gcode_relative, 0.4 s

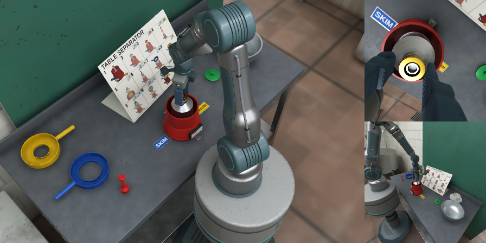R 363 -223 210, 2 -9 -100, 15 -98 9, 46. Base. Camera -122 645 1442, 28 -49 -82, -87 -49 0

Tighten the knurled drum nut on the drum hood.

G91 G1 X14.0 Y9.5 Z0.4 A-0.2 B0.1 C47.1 S46.3
